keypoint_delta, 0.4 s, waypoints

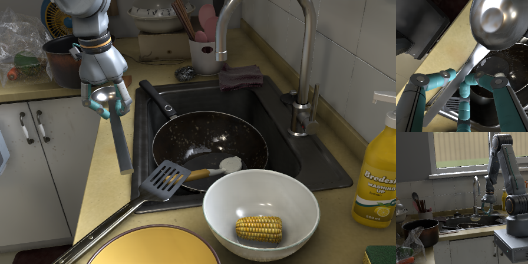R -199 353 687, 4 99 13, 94 -8 34, 14, tips 0 -20 146, 8 10 142, -7 10 142. Camera 612, -2 52 85, 100 5 0

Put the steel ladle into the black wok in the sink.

R510500504517500502492501494t500514494i494491495m506491495
